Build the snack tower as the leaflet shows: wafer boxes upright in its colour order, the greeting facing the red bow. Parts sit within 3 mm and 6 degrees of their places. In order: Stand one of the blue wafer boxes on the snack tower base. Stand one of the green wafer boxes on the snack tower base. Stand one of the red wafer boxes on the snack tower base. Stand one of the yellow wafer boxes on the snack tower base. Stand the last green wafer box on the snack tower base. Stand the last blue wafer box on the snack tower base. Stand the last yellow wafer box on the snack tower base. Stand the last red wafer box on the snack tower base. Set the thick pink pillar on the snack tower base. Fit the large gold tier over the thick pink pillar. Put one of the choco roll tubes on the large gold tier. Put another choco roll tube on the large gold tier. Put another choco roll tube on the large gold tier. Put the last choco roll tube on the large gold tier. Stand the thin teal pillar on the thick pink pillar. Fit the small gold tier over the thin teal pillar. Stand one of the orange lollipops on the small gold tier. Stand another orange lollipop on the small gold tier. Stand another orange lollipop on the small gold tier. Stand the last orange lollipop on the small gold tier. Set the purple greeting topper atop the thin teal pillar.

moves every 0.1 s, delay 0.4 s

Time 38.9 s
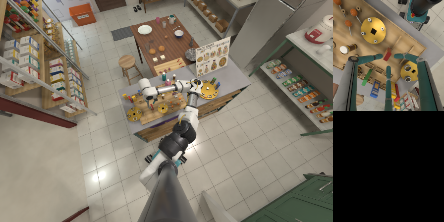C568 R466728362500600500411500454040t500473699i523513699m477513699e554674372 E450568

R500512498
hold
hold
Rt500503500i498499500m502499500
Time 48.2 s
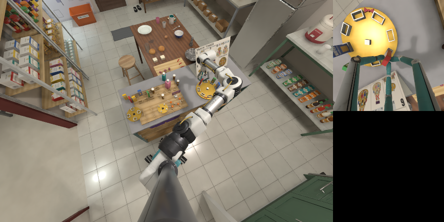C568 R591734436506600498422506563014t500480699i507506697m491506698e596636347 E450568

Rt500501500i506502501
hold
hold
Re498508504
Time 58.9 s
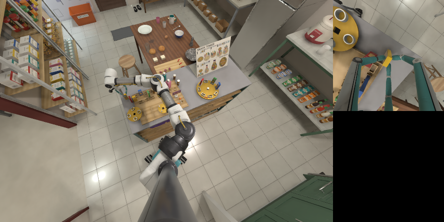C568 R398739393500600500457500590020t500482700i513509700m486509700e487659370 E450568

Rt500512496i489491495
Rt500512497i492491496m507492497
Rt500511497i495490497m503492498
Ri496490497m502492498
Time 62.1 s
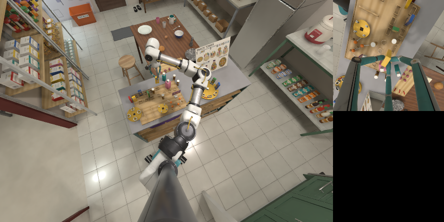C568 R483697414501600498469502595011t500481699i506505698m492505698e561646372 E450568

R568498514500503499500
R568497514500503499500
R568497515500503499500e525505483
R568497515500503499500e521505484
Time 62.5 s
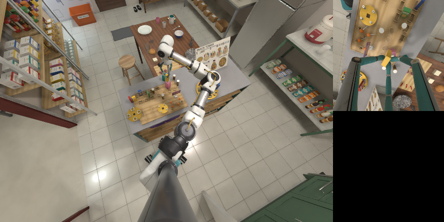C568 R503696419501600497472503596011t500481699i506505698m492505698e574647366 E450568

R568498514499503499500e518505486
R568498514499503499500e514503488
R567499514500503499500e512503490
R567500514500503499500e509503492
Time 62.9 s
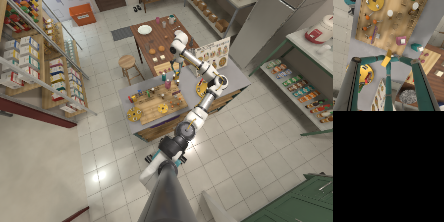C568 R528696425501600496476504597011t500481699i506505698m492505698e584648359 E450568

R568502514500503499500e507503495
R568505514500503499500
R567508514500503499500
R566512514500503499500
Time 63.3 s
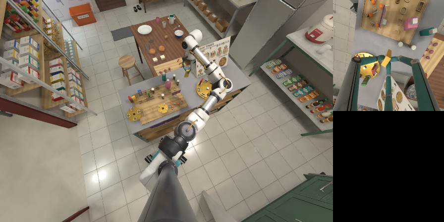C568 R548695430501600495479505598011t500481699i506505698m492505698e590649354 E450568

R564517513500503499500
R562524513500503499500
R558532511
R552540510501502499500
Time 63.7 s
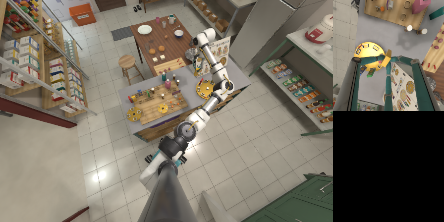C568 R571697436501600495482505598011t500481699i506505698m492505698e592650352 E450568

R541548507501502499500
R531552505
R518547502
R509537499
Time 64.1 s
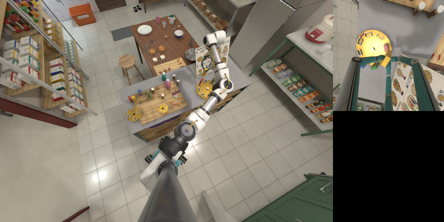C568 R595705441501600493486507599011t500481699i506505698m492505698e590649354 E450568

R503522497501500499500
hold
hold
R498499497
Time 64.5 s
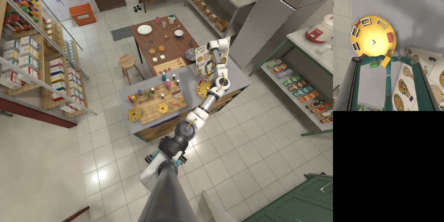C568 R607722444501600493487507599011t500481699i506505698m492505698e586650357 E450568

hold
hold
hold
R496500496501500499500
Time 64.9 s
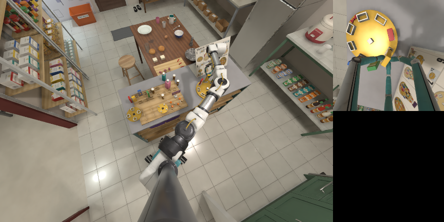C568 R608728445502600494488506599011t500481699i506505698m492505698e586650357 E450568

R495502496501501497500
R495504495
R497504496
R498505496
R499506497
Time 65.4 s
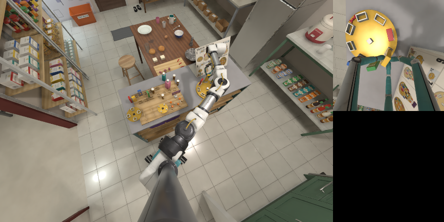C568 R607729445503600494488506599011t500481699i506505698m492505698e587650356 E450568

R499509497
R499511497
R499509497
hold
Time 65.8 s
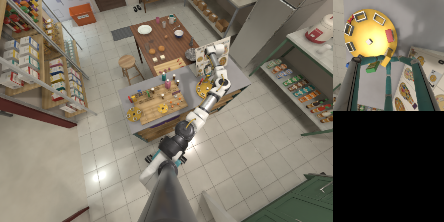C568 R607731444505600495489506599011t500481699i506505698m492505698e588650355 E450568

hold
R499499496
hold
hold
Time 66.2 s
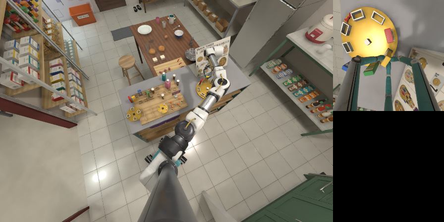C568 R607735445505600495489506599011t500481699i506505698m492505698e587651356 E450568

Rt500507498i499495499m500496499
Rt500499500i500500501m501500500
Ri501500500m499500500
Rt500499500i502501500m498501500
Rt500499500i503501500m497501500
Rt500498500i503501500m497501500
Rt500493500i511505501m490505501
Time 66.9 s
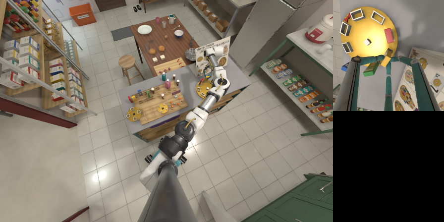C568 R607735445505600495489506599013t500479700i506506698m492505698e587651356 E450568

Rt500495500i511505501m490505501
Rt500499500i509504501
Rt500503500m497502501
hold
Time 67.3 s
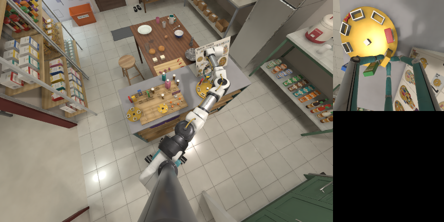C568 R607735445505600495489506599019t500477700i510507698m489507698e587651356 E450568

hold
hold
R499486496i501500500
R497474496500499500500t500498500i502501500m498501500
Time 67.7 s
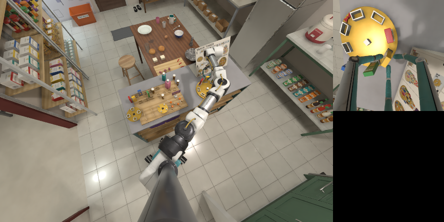C568 R607735445505600495489506599035t500476700i520512699m479512699e587651356 E450568

R484464492499494501500i502501500
R469463488499489501500
R454469484499483501500e513501489
R445478481500480501500e514503489
R440487479500477502500
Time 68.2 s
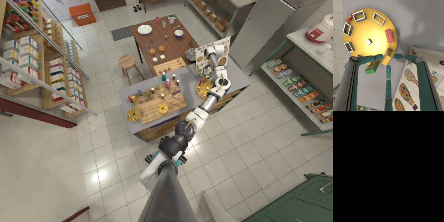C568 R606730444505600495488506599037t500475700i522513699m478513700e588650355 E450568

R438492479499477502500
R437495479499477502500
R438496480499477502500
R438496480499477503500
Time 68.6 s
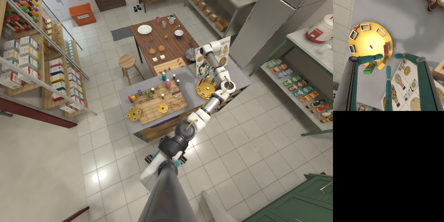C568 R591721440505600495469506595039t500474700i522513699m477513700e594650350 E450568

R438496479499477503500
R437496479499477503500
R437496479500476502500
R437496480500476502500
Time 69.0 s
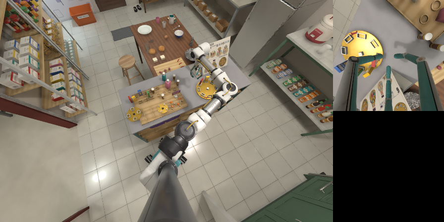C568 R571720434505600496445506583039t500474700i522513699m477513700e597650347 E450568

R438496480500476502500
R438496480499477502500
R438496480499477502500
R438496480500477501500
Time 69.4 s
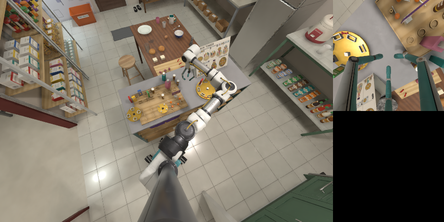C568 R550719427503600497424505565039t500474700i522513699m477513700e595650349 E450568

R438496479500477501500
R438496479500477501500
R438496479500477502500
R438496480500477502500
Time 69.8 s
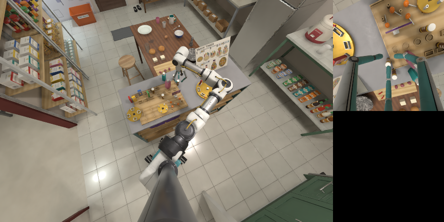C568 R529718421503600497409503542039t500474700i522513699m477513700e590649354 E450568

R438496480500477502500
R438496480500476501500
R438496480500476501500
R438496480501477501500e462495520
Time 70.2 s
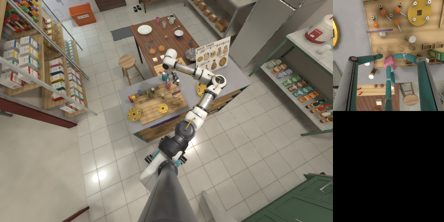C568 R508717415502600498401503516039t500474700i522513699m477513700e582650361 E450568

R438496479501477501500e460493518
R439498479501477501500e458493517
R439503479500477501500e457499515
R442512481500478501500e458502513
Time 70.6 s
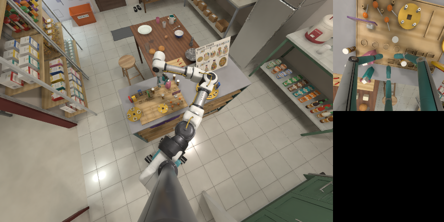C568 R487716408502600498401501488039t500474700i522513699m477513700e570651368 E450568

R448521483500481501500
R464527487501486501500
R480527492501492501500
R492518496
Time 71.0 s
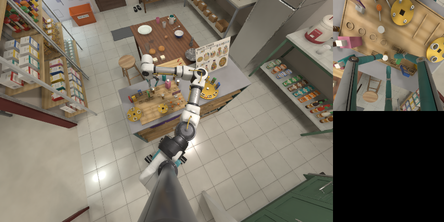C568 R467717402501600499408501462039t500474700i522513699m477513700e555649374 E450568

R498509498
hold
hold
hold
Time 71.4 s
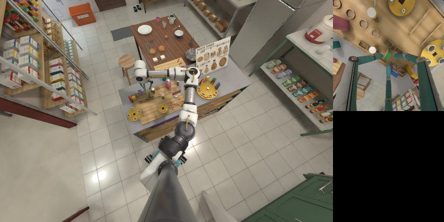C568 R455725398501600500415501448039t500474700i522513699m477513700e545651377 E450568

hold
R500505498
R500512498500501500500
R500518498
R500520499
R500519499
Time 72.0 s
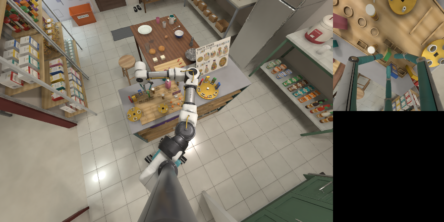C568 R455727399500600500415500448039t500474700i522513699m477513700e544652377 E450568

R500516498
R500511498
hold
hold
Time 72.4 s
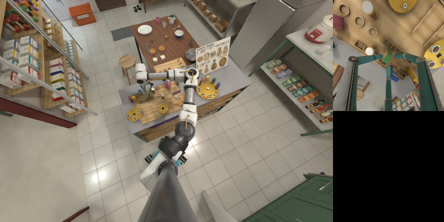C568 R455732398500600500414500449039t500474700i522513699m477513700e544654377 E450568

Rt500503500i498499500m503498500
Rt500505500i496498500m505497500
Rt500505500i496498500
Rt500505500i496498500m505497500
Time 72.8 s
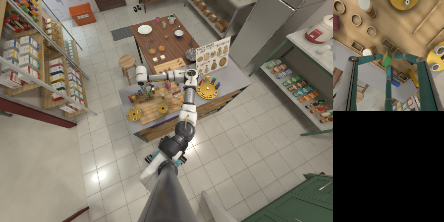C568 R455737398500600500414500449039t500474700i522513699m477513700e544655377 E450568

Rt500505500i496498500m504497500
Rt500505500i496498500m504497500
Rt500505500i496497500m505497500
Rt500500499i496497500m500499500
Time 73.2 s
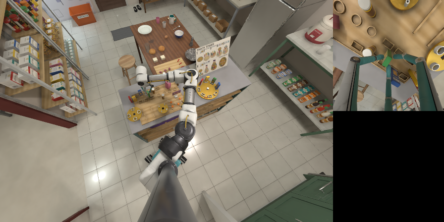C568 R455737398500600500414500449030t500479700i519511699m482511700e544655377 E450568

Rt500500499i496497500
Ri495496499m499500499
Rt500501500i495496500
Ri495496500
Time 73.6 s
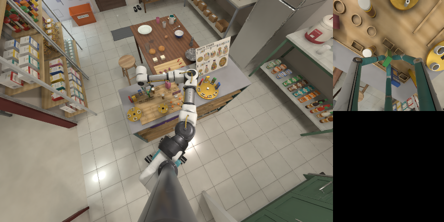C568 R455737398500600500414500449021t500483700i515510700m486509700e544655377 E450568

Rt500504499i497497498m504497499
Rt500509497i493495496m509494497
Rt500513496i489492494m514492495
Ri490491495m510493496
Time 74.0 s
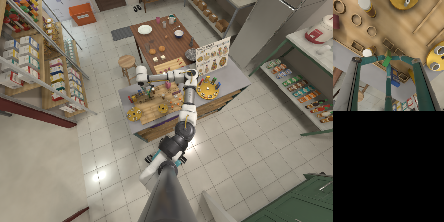C568 R455737398500600500414500449020t500481700i511507700m486509699e544655377 E450568

Rt500512496i493490496m505493498
Rt500511497i495490497m502493499
Ri496490497
hold
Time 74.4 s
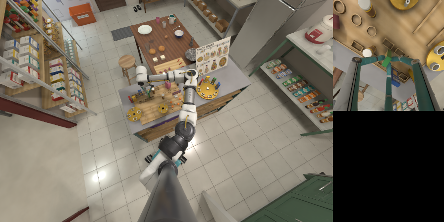C568 R455737398500600500414500449012t500482699i507507698m492507698e544655377 E450568

Rt500511496i497489497m502492498
hold
hold
R500487498i498489497m500493498
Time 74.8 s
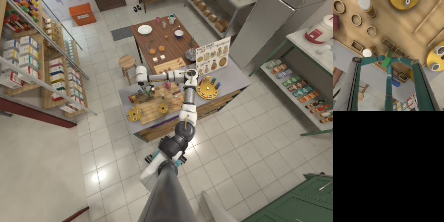C568 R455737398500600500414500449011t500482699i505506698m493506698e544655377 E450568

R501474498
R505457499500501500500e507486499
R512447500e512482498
R524445502500502500500t500513496i499490498m499493499e520482496
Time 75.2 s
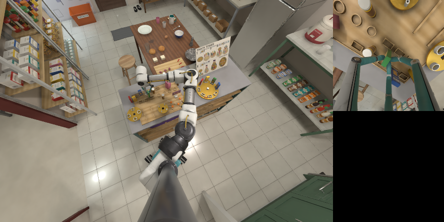C568 R455737398500600500414500449011t500481699i506505698m493505698e544655377 E450568

R537449503500503499500
R548458504500505499500
R556467506500505499500
R561478507500506499500
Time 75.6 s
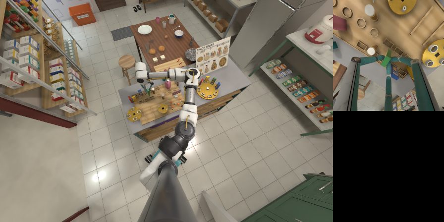C568 R456726399500600500414500449011t500481699i506505697m493505697e546652377 E450568

R564486507500506498500
R565492507501506498500
R566496507501506498500
R566500507501506499500
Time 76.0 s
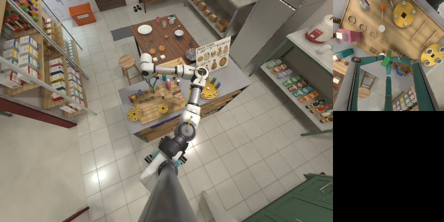C568 R470710401500600501412500453011t500481699i506505698m493505697e558647374 E450568

R566503507500506499500
R565506507500506499500
R565507507501506498500
R565508507501506498500
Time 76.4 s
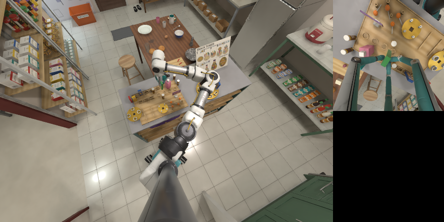C568 R492707404502600501409502459011t500481699i506505698m493505697e574648366 E450568

R565508507501506498500
R565509507501506499500
R565510507501506499500e529503468
R565510507501506499500e526504469
